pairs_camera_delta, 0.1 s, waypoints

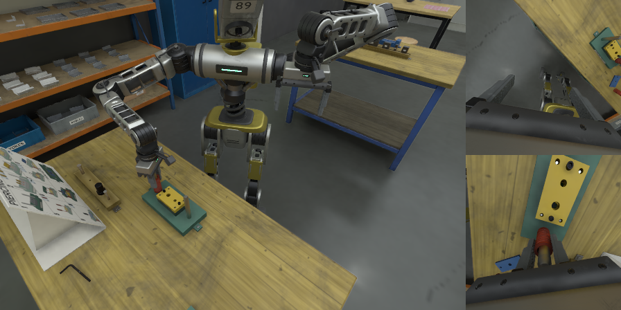R -275 92 927, -2 74 67, -19 66 -73, 30. L 184 -132 728, -1 74 67, -98 -13 13, 110. Base. Camera 776, 1 -74 -67

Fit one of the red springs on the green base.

R: position x=+0 y=+5 z=+4 rotation rx=+0.0 ry=+0.4 rz=+0.4 grip=-10 | L: position x=+0 y=+0 z=+0 | base forward=+0 left=+0 turn_left=+0.0
